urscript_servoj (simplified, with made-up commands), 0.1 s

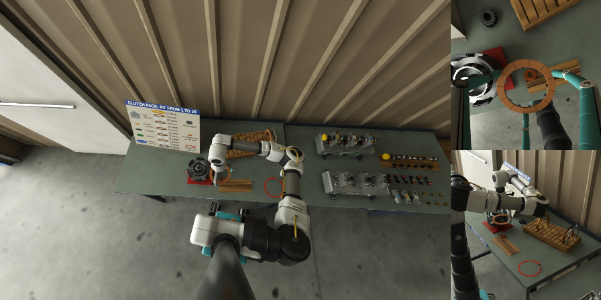R joints 72 11 -83 108 -106 99 42, 323 100 140, 0 -1 -100, -60 -80 1, 126, tips 0 -68 199, 60 35 200, -61 35 200. Torso joints 462. Base. Camera 39 7 1116, 42 9 -91, 20 -98 0
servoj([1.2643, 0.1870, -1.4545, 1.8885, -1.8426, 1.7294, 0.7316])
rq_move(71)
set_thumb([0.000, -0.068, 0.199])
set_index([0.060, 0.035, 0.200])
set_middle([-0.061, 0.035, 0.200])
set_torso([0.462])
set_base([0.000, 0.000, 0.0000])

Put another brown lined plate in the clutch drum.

servoj([1.3531, 0.0026, -1.4487, 1.7061, -1.7802, 1.7294, 0.8631])
rq_move(93)
set_thumb([0.000, -0.063, 0.201])
set_index([0.051, 0.030, 0.201])
set_middle([-0.051, 0.030, 0.200])
set_torso([0.461])
set_base([0.000, 0.000, 0.0004])
